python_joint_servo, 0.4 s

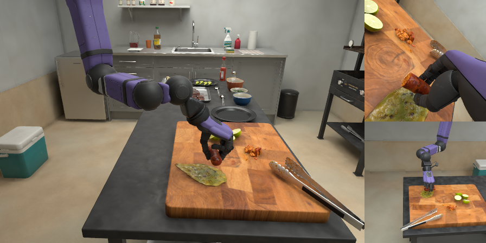R joints 46 8 92 -67 -57 15, 422 -185 102, 1 0 -100, 99 15 1, 22, tips 15 24 124, 24 61 123, 7 60 124, -8 31 76, -18 32 68. Torso joints 453. Base. Camera 342 -838 482, -3 92 -39, 100 4 1
arm.servo_j([0.802, 0.137, 1.611, -1.166, -1.000, 0.260])
arm.gripper.move(0.022)
arm.move_thumb(0.015, 0.024, 0.124)
arm.move_index(0.024, 0.061, 0.123)
arm.move_middle(0.007, 0.060, 0.124)
arm.move_ring(-0.008, 0.031, 0.076)
arm.move_little(-0.018, 0.032, 0.068)
torso.move(0.453)
base.move(0.000, 0.000, 0.000)

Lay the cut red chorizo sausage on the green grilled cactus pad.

arm.servo_j([0.868, 0.049, 1.608, -1.050, -0.965, 0.119])
arm.gripper.move(0.007)
arm.move_thumb(0.015, 0.032, 0.122)
arm.move_index(0.024, 0.058, 0.122)
arm.move_middle(0.006, 0.057, 0.122)
